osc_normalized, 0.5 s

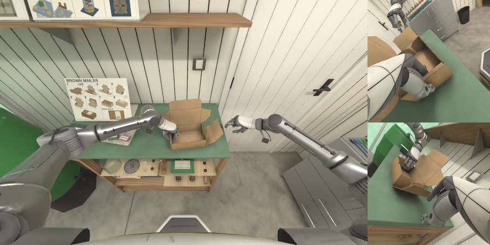R 620 -288 92, 29 34 -90, 37 82 43, 25, tips 14 23 134, 17 80 136, 7 47 80, -11 43 72. L 591 79 35, 0 6 -100, -4 100 6, 3, tips 17 -40 134, 23 -60 135, 7 -59 135, -11 -57 131. Base. Head 0 48. Camera 133 -2 696, 67 0 -74, 0 -100 0

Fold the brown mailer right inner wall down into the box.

[0.000, -0.044, -0.221, -0.004, 0.001, -0.008, 0.53, 0.000, 0.000, 0.000, 0.000, 0.000, 0.000, 0.000, 0.000, 0.000, 0.000, 0.000, 0.000, 0.000, 0.000, 0.000, 0.000, 0.000, 0.000, 1.00, 0.000, 0.000, 0.000, 0.001, -0.006, 0.005, 0.000, 0.000, 0.000, 0.000, 0.000, 0.000, 0.000, 0.000, 0.000, 0.000, 0.000]
